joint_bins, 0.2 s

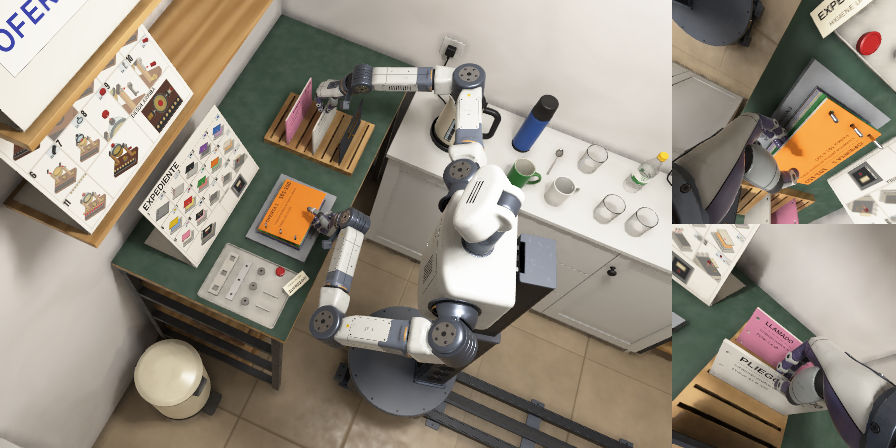R joints 59 91 -73 93 77 -40 21, 498 -586 155, 0 -1 -100, 98 -21 0, 0, tips 15 40 124, 24 53 126, 6 53 125, -10 41 57, -21 41 52. L joints 54 -3 -89 93 25 -75 -112, 464 -214 82, 80 -52 -31, 30 -9 95, 40, tips 16 -20 124, 23 -74 125, 7 -75 126, -10 -40 66, -21 -39 60. Torso joints 779. Camera 397 645 1703, -1 -46 -89, -98 -17 10

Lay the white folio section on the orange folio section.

135 133 139 133 134 111 123 1 128 128 128 128 128 128 128 128 128 128 129 127 128 129 127 126 130 126 140 125 120 134 141 128 128 128 128 128 128 128 128 129 128 128 128 128 128 128 128
